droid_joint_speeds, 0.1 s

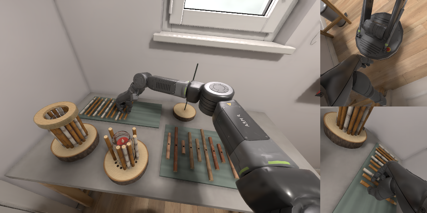R joints 100 26 -95 67 108 -51 -28, 641 -72 828, 0 0 -100, 48 88 0, 6, tips 15 32 124, 15 62 126, 6 43 74, -10 40 66, -21 39 60. L joints 12 62 -43 138 51 -85 -54, 220 263 639, 16 45 -88, 38 79 48, 96, tips 15 12 123, 21 -106 124, 4 -106 125, -13 -107 122, -28 -104 102. Torso joints 180. Base. Head -24 32. Camera 159 -36 1270, 67 -35 -65, -40 -91 7

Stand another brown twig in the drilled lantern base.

[-0.08, 0.03, -0.02, 0.09, -0.08, 0.10, 0.05, 0.94, 0.000, 0.000, 0.000, 0.000, 0.000, 0.000, 0.000, 0.000, 0.000, 0.000, 0.000, 0.000, 0.000, 0.000, 0.000, 0.00, 0.00, 0.00, 0.00, 0.00, 0.00, 0.00, 0.00, 0.000, 0.000, 0.000, 0.000, 0.000, 0.000, 0.000, 0.000, 0.000, 0.000, 0.000, 0.000, 0.000, 0.000, 0.000, 0.000, 0.000, 0.000, 0.00, 0.00, 0.00]
